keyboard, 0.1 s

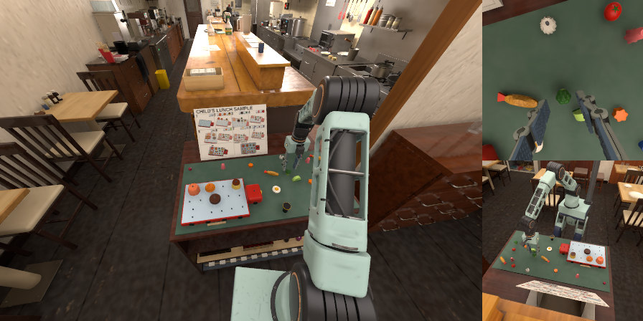R 258 629 578, 0 100 0, 99 0 15, 48. Base. Camera 707, 0 71 70, 100 0 0

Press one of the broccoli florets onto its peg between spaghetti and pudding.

-
